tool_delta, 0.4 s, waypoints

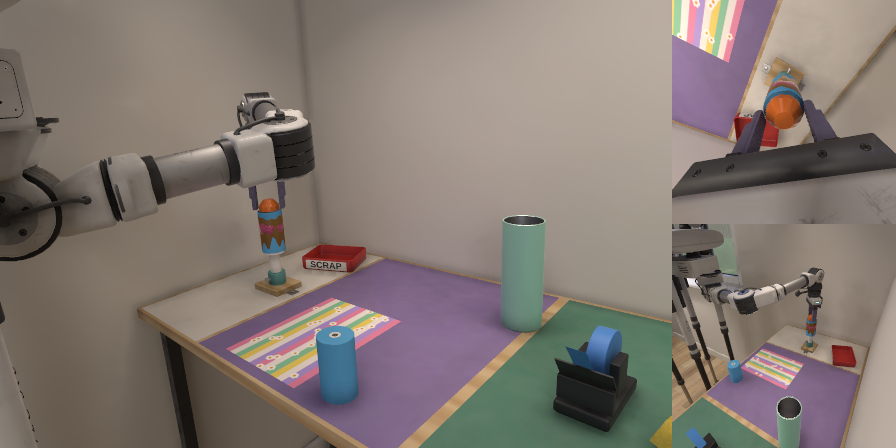R -178 217 1064, 0 100 0, -100 0 7, 54. Base. Camera 1232, -2 25 97, 100 7 0

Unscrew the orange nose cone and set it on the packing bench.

R501500499500500520504 B500500500
